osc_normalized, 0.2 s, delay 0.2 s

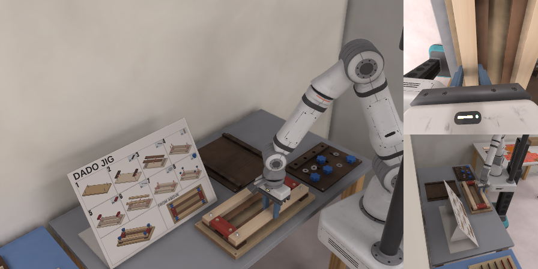R 249 325 899, 0 0 -100, 98 20 0, 32. Base. Camera -594 1032 1922, 73 -40 -55, -50 -87 -4

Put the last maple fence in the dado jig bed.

[0.000, 0.000, 0.000, 0.000, 0.000, 0.000, 0.15, 0.000, 0.000, 0.000]
